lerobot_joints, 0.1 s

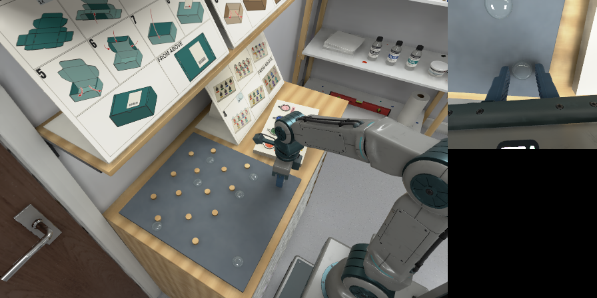R joints -1 -2 -25 124 -1 58 -35, 372 -139 26, 0 0 -100, 21 -98 -1, 37. Torso joints 335. Base. Camera 219 368 763, 38 -53 -76, -83 -56 -4
{"j1.pos": -0.8, "j2.pos": -1.8, "j3.pos": -24.5, "j4.pos": 124.2, "j5.pos": -0.7, "j6.pos": 57.7, "j7.pos": -35.2, "grip.pos": 33, "t1.pos": 334.7, "forward.pos": 0.0, "left.pos": 0.0, "turn_left.pos": 0.0}

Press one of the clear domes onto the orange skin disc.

{"j1.pos": -0.8, "j2.pos": -1.8, "j3.pos": -24.5, "j4.pos": 124.3, "j5.pos": -0.7, "j6.pos": 57.5, "j7.pos": -35.2, "grip.pos": 33, "t1.pos": 334.7, "forward.pos": 0.0, "left.pos": 0.0, "turn_left.pos": 0.0}
